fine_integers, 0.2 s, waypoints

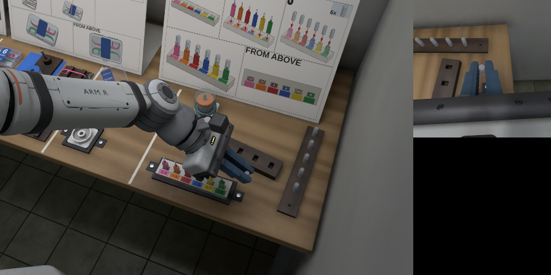R 254 -509 104, -30 -68 -67, -91 40 -1, 9. Base. Camera -64 -426 741, 54 -2 -84, -10 -99 -3
25400,-50927,10388,12995,-20004,5795,909,0,0,0

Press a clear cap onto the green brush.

26812,-47234,10279,12577,-20293,5520,25,-6,-1,2
